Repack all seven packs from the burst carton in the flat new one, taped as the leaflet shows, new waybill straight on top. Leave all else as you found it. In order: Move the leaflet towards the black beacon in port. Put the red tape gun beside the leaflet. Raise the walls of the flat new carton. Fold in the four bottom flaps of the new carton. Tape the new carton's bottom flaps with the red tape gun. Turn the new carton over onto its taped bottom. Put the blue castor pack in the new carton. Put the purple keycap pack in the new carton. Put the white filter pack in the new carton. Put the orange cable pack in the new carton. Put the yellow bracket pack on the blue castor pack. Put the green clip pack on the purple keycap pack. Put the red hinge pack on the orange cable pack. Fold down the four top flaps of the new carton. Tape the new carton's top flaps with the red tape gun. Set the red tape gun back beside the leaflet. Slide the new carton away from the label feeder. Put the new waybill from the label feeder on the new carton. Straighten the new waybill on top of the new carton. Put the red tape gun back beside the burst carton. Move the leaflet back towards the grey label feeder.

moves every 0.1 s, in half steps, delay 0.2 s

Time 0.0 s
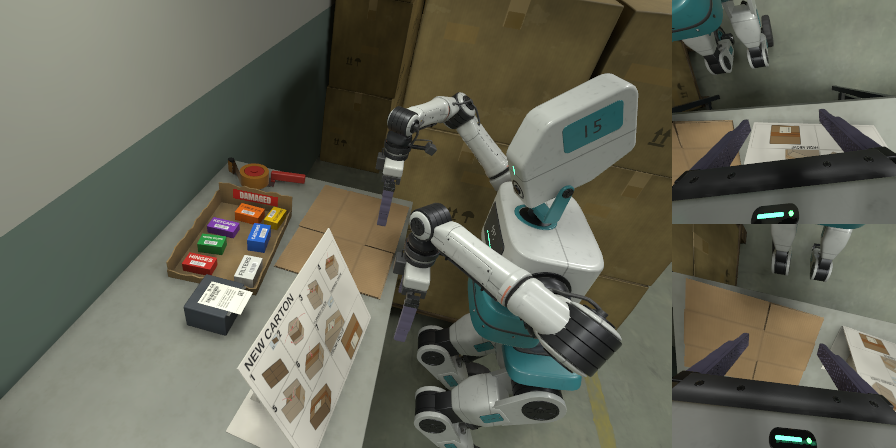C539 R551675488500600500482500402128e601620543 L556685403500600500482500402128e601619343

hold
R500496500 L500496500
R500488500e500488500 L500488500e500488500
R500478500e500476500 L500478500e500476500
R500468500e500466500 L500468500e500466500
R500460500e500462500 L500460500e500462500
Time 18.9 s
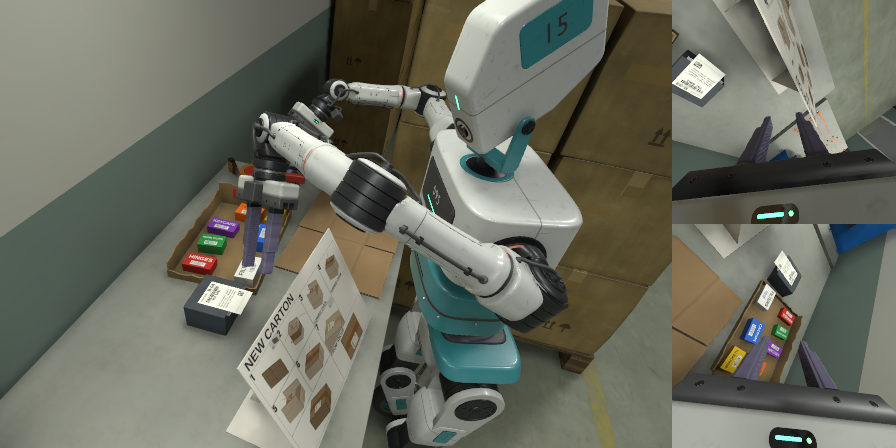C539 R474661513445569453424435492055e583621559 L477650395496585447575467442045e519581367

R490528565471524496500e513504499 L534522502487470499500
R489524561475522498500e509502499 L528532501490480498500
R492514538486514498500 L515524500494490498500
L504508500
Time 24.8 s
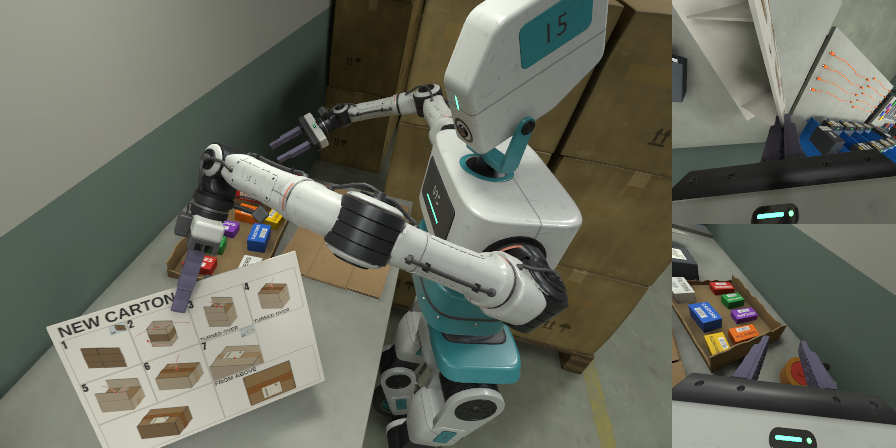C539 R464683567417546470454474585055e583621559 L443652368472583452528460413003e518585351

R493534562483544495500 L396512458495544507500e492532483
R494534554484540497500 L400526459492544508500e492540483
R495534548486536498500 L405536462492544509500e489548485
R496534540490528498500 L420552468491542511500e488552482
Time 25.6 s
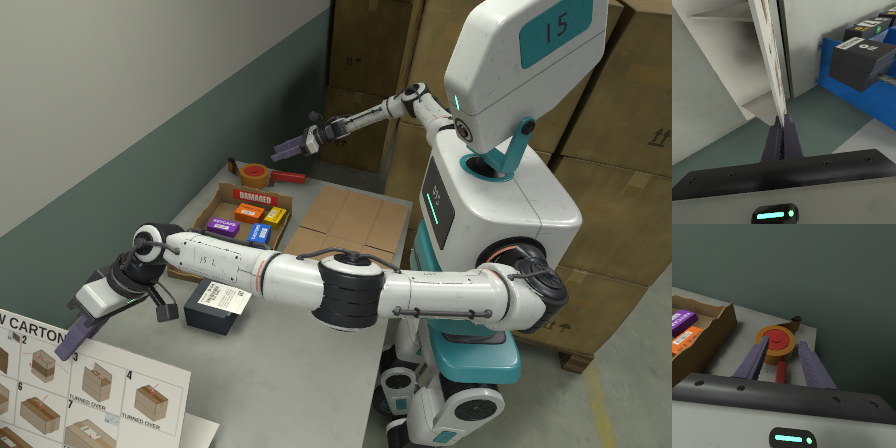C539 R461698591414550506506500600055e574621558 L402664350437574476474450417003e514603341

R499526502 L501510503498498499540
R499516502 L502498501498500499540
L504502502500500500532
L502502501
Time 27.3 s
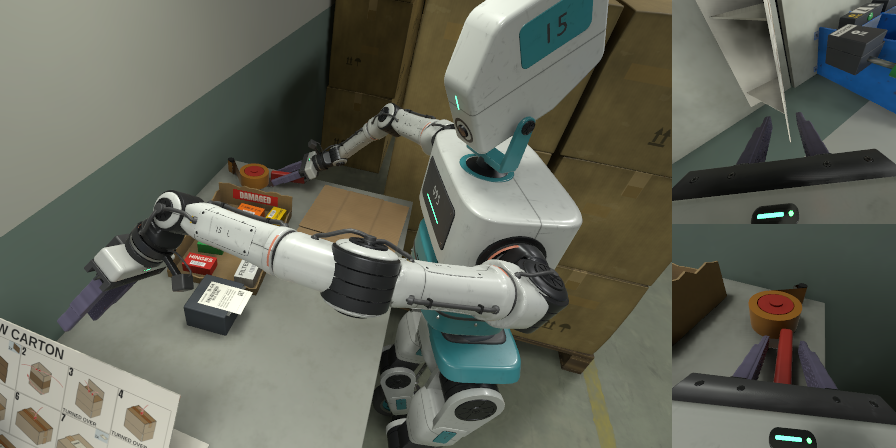C539 R462725592414550507508500600055e558636552 L409650360435573477472449419045e518592339

L500502500
R500500500500500500460
R500498500500500500460
R500498500500500500460
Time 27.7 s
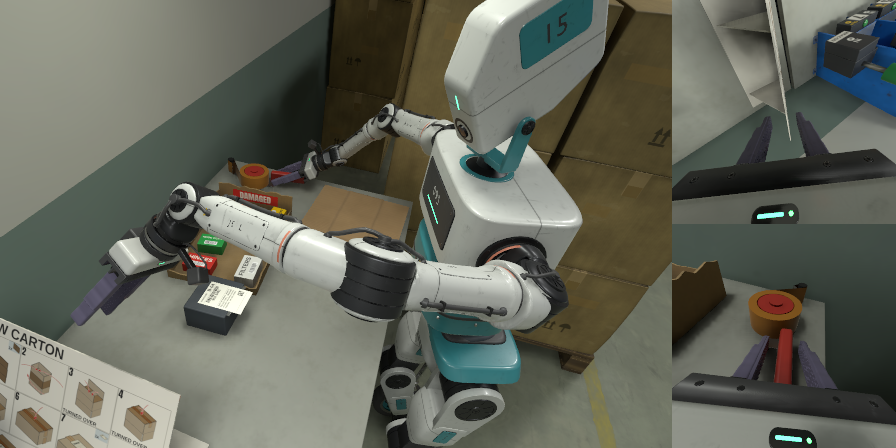C539 R462725591414550507508500600055e558636552 L414648360435573477472449418045e520589335

hold
R500500500500500500460
R500500500500500500472
hold
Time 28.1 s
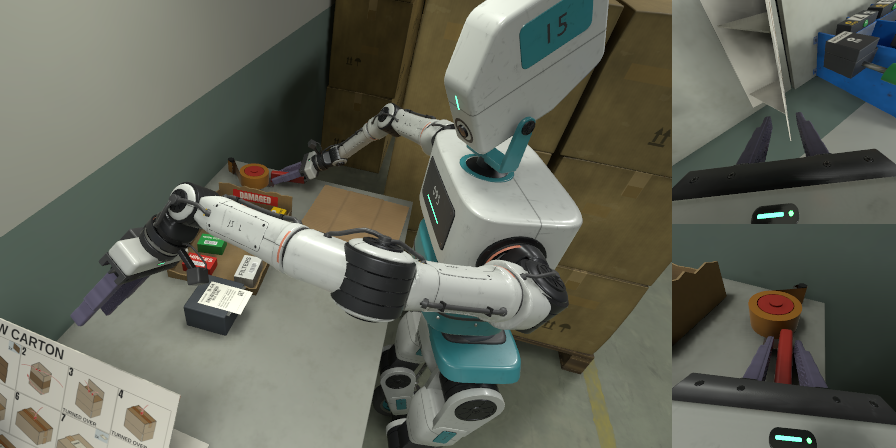C539 R462724591414550507508500600022e558636552 L414648360436573477472450418045e520589335

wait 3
R500478500 L515502496497506492510
R500452500 L530506491494512484500
R498420499 L538506488493514482500
R499402491 L538508488492516483500
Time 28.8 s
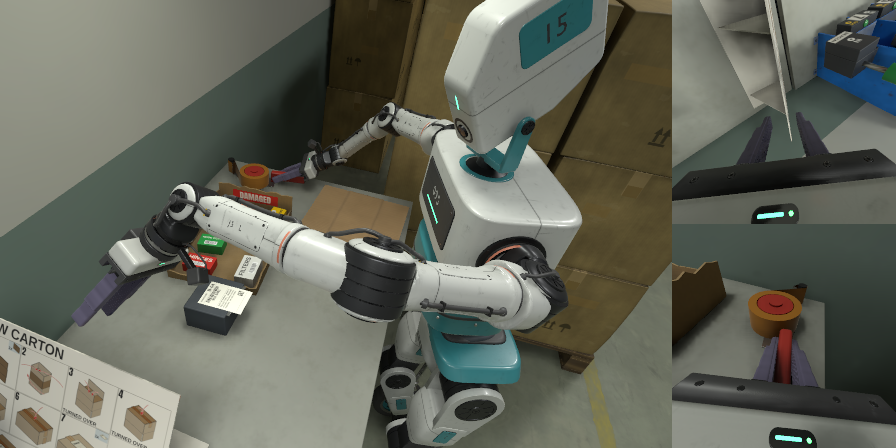C539 R462724591414551507508500600022e559634553 L415648360437574478469449420045e521589335

R498402473 L533508490494514484500
R497408455 L529506493495512487500e510492487
R497418446 L527504492497512488500e509490489
R497438440 L525504493498510488500
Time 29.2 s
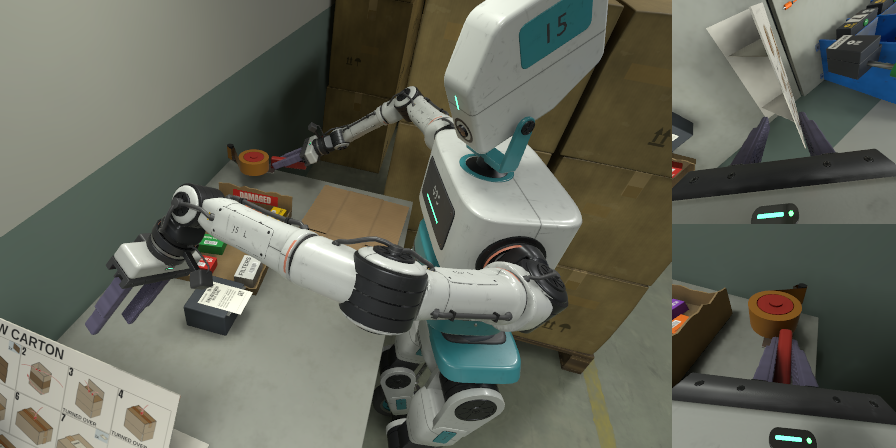C539 R462706589415552508509499600022e572623558 L423650358444581480454450427055e523588330

R498456434 L523506492498510490500
R497464425 L521506492496510489500
R495466404 L527506492497512488500
R490470381498496504500 L533506490496514485500
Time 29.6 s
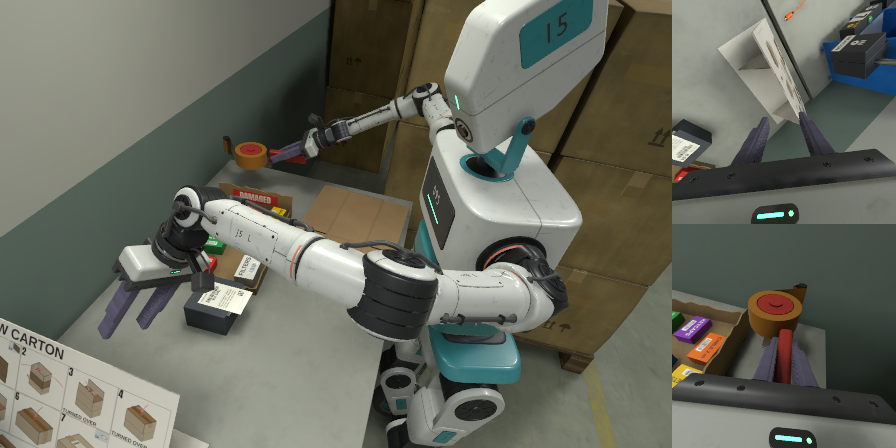C539 R462692574415551508509499600022e585620559 L429651356450585483443453433055e525587327

R484474369498494504500 L536506487496516483500
R483484367499492502500 L537508490496518483500
R481490366 L537508490496518483500
R481494366498492504500 L537506490498518484500
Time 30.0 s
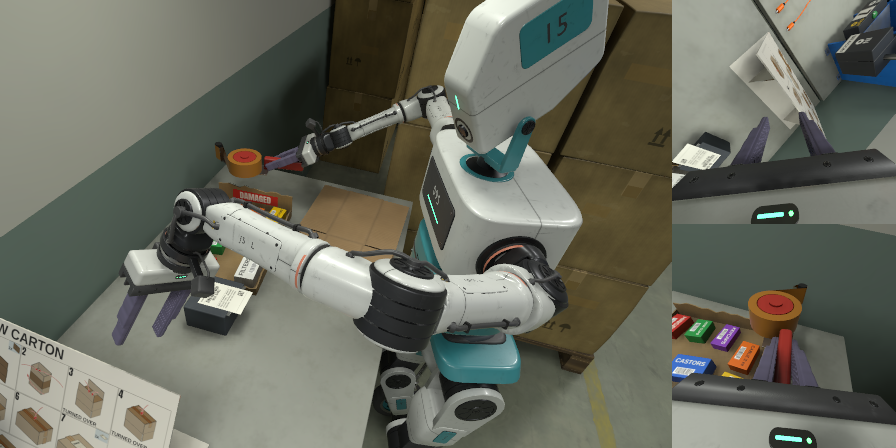C539 R460688551414551507507500600022e585621559 L435652354457589485432458440055e527587324

R479496365498492504500 L535506489498518484500
R479496365498492504500 L538508488497518486500e510496487
R479496365498492504500 L537508490498518484500
R480498368 L537508490498518484500
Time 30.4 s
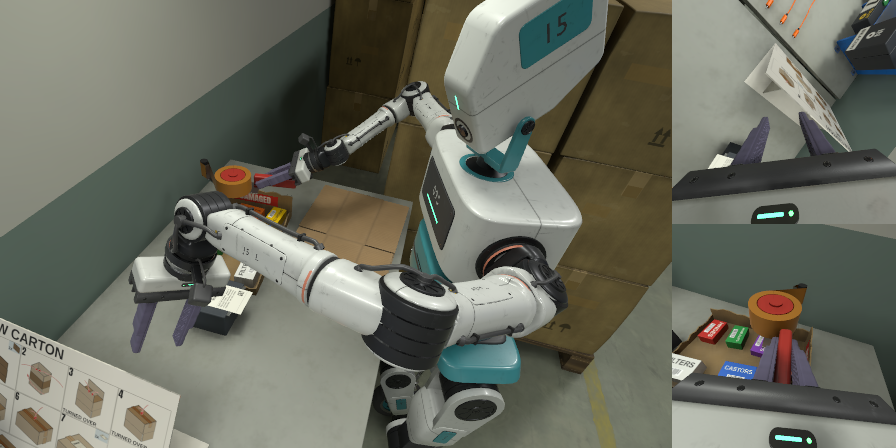C539 R456687518414551503503499600022e565619556 L444654352468594489418466453055e530587319

R481498366497494501500 L537506490500518485500
R481498366499492502500 L538508488500518485500
R480496368498492504500 L537506490500518485500
R480496368498494504500 L537506490502518486500
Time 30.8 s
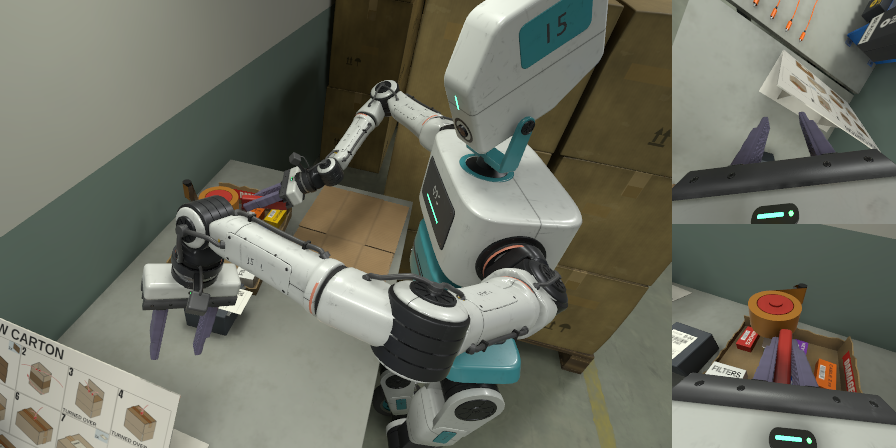C539 R452687492414551500500500600022e546619549 L451655350476597492410475464055e531588317

R480496368498494504500 L537506490502520486500
R482496364498494504500 L538506488502520486500
R484500365499494502500e426510392 L537506490502518486500
R488504366499494502500e438512386 L537506490504518486500e509500489
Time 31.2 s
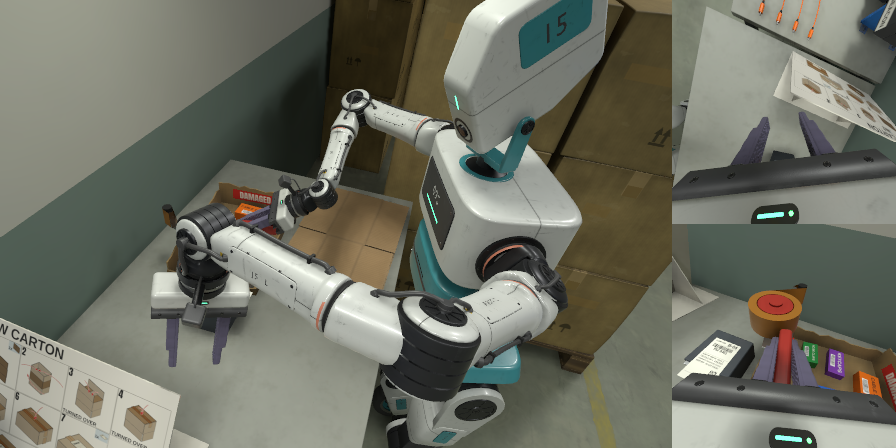C539 R448687463414550496496500600022e525622531 L459657348486599495404485478055e534589313

R494510367498494504500 L537506490504520486500
R505518367498492504500 L536504492504518486500
R512528370 L524504495502512490500
R517536373
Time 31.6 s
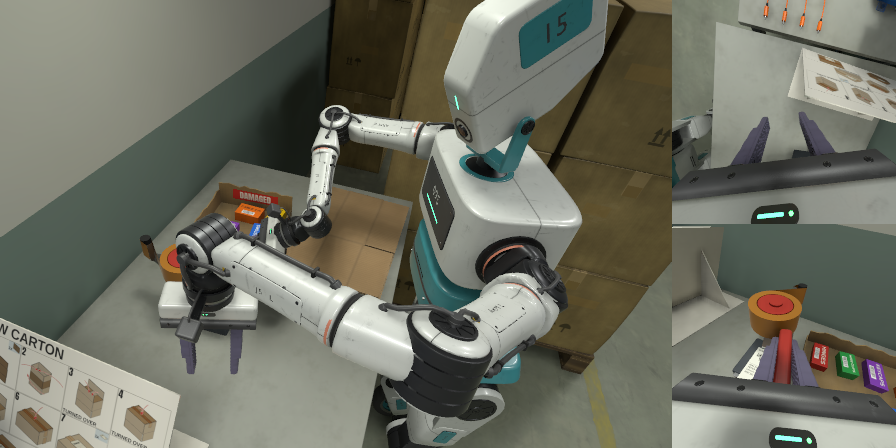C539 R446688433414551494493500600022e511625507 L467658345496600499400496492055e536590310

R522544377 L501500498500500500500
R526552383e512546381
R526568394 L500498500
R521582409
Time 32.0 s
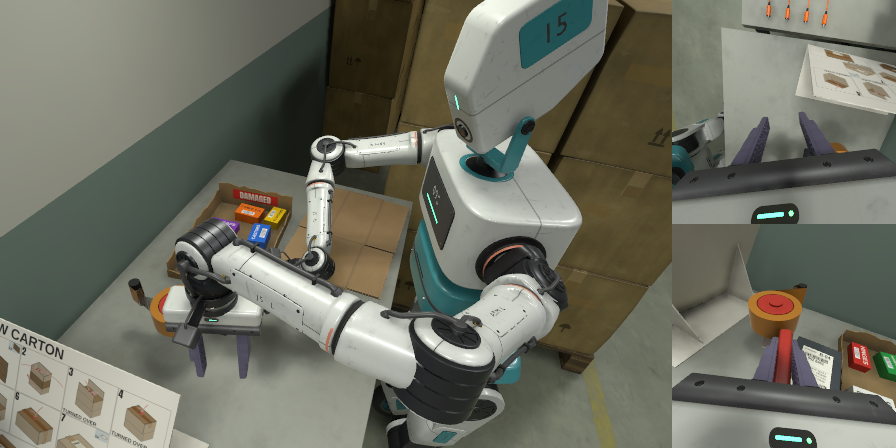C539 R449697405414551493491500600022e509635480 L470659345500600500400500498055e536591309

R516586442
R507578473
R503564493
R500548500500500500528
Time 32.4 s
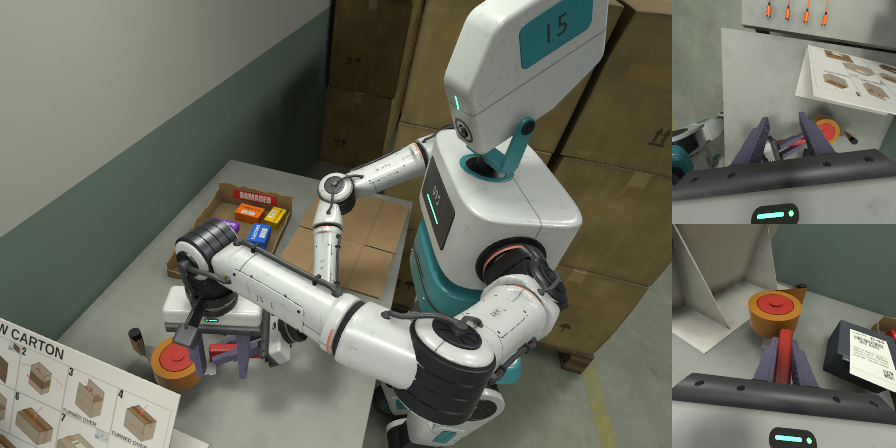C539 R454714386414550492491500600022e516647459 L470658345500600500400500497055e536591309

R498526504
R501508503
hold
hold
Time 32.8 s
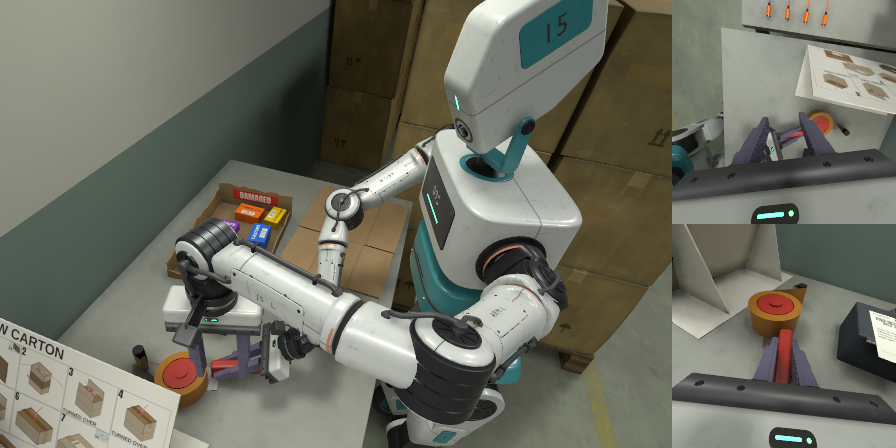C539 R454724385414550492491500600023e521653455 L470658345500600500400500497055e536591309

hold
hold
hold
R500446504497502497500
R501390509492506492500e455434539
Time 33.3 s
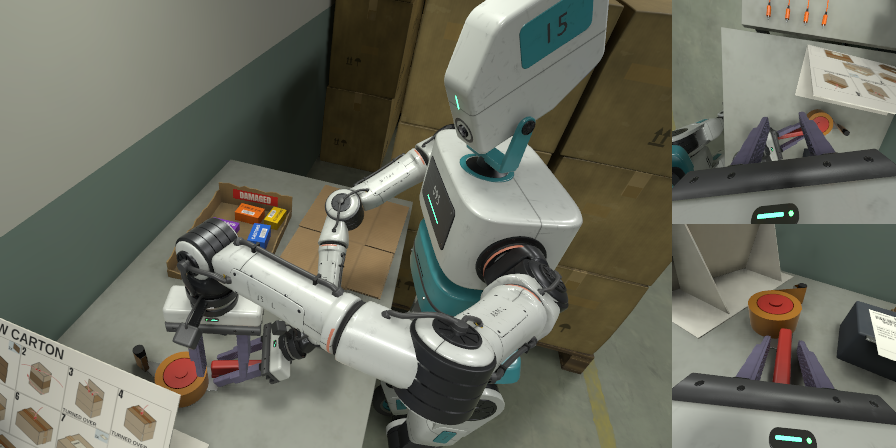C539 R454724385414550492491500600050e521654455 L470658345500600500400500497055e536591309

R502372525485514485500
R506380542481520479500
R506394568480524476500
R508414593478528475540
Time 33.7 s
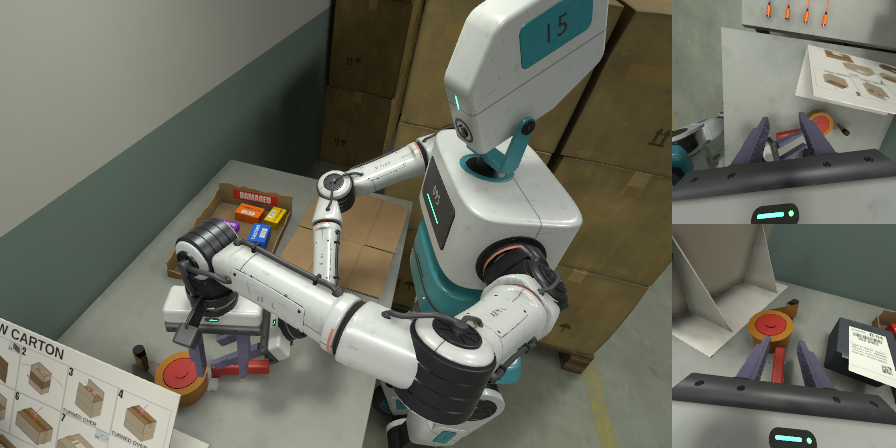C539 R455706387417555493496507600050e513643463 L470658345500600500400500497055e536591309

R509438612479528478540
R509458626481528479540
R508474634482530477540
R507484636482532477520
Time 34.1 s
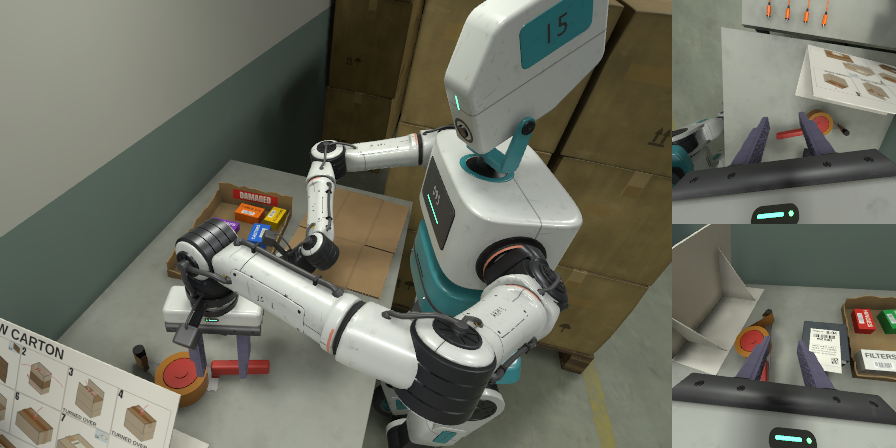C539 R457687406427568498517521596058e508634483 L470658345500600500400500497055e536591309

R509490637483532478500e529486606
R509490637485534478500
R509490637487534479500
R512492635487534479500
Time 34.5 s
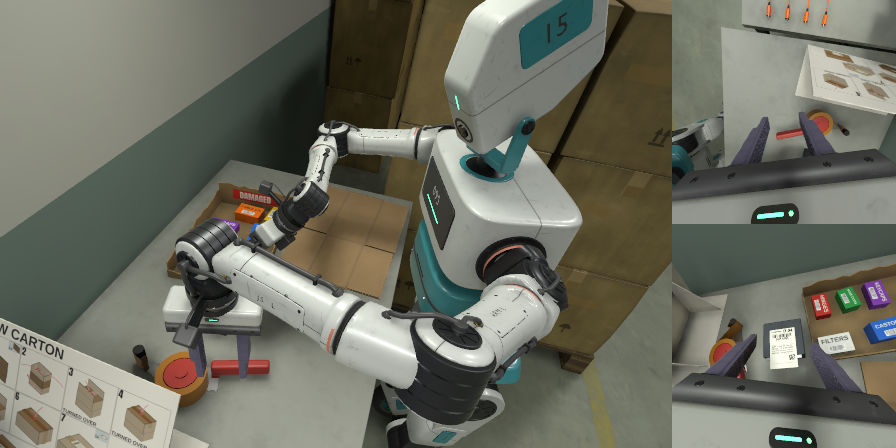C539 R458683435439579503542529586100e513632508 L470658345500600500400500497055e536591309

R510492635489534480500
R510494635491534481500
R510500635493536482500
R510504635493536482500
